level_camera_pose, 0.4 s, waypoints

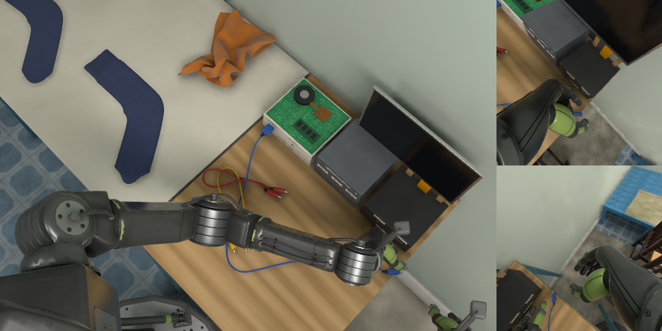R 378 1116 119, -4 78 63, 82 39 -43, 26, tips 15 26 124, 21 67 125, 4 67 126, -12 68 122, -28 70 109. L 321 1189 246, 70 67 -24, 21 -51 -83, 17, tips 15 -25 124, 15 -70 126, 6 -43 74, -10 -40 66, -21 -39 59. Base. Camera 1294, 0 93 36, 100 0 0
R594779280496578563582539457026t500500500i500500500m500500500r500500500l500500500 L580797312570567476521449417017t500500500i500500500m500500500r500500500l500500500 B500500500

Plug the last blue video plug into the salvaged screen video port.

L580798308561578490504485401017i501501500r500500499
